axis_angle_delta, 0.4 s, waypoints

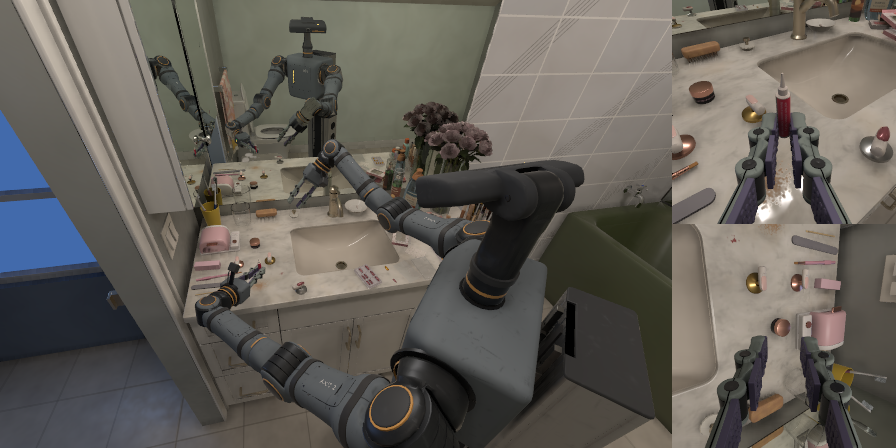R 698 -322 233, 34 56 -75, 56 52 64, 28. L 667 -72 99, 17 -95 -26, -98 -17 0, 9. Camera 94 393 865, 40 -67 -62, -84 -54 4

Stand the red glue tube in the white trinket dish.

right position: -0.7 9.3 -4.2; rotation: 0.61 0.69 -0.39 32.5
left position: 0.0 0.0 0.0; rotation: -0.59 -0.76 0.27 0.1; gripper: 0.0
